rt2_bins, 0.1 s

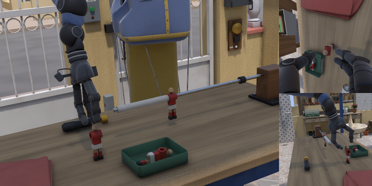R 1115 -370 942, 36 14 -92, -87 -32 -38, 57, tips 0 -40 176, 15 39 178, -15 39 178. Camera 2247 -328 1378, -95 9 -31, 12 99 -7

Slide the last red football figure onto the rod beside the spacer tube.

0 129 128 124 128 128 128 162 128 130 128 128 127 128 128 127 128
